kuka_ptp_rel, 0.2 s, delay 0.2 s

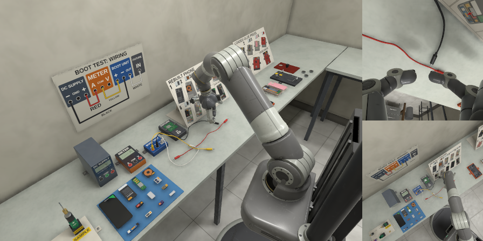R joints 12 40 -29 94 -11 65 15, 493 -350 893, -22 -12 -97, 31 -95 5, 21, tips 0 -23 158, 30 124 158, 0 21 161, -30 125 157. Torso joints 717. Base. Camera 84 592 1721, 43 -64 -63, -85 -52 -6

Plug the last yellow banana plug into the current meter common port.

PTP_REL {A1 -5.64, A2 -4.45, A3 0.01, A4 7.15, A5 -2.26, A6 -3.47, A7 2.24}
